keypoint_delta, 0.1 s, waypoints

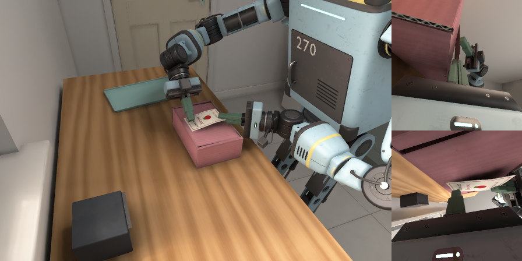R -10 473 704, 28 64 -71, 93 1 37, 0. L 90 481 717, -97 4 23, -4 -100 1, 0. Base. Camera 1434, 1 60 80, 100 -1 0

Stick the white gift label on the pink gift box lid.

R500511501496498496504498500 L499499499501505503501496503 B499500500
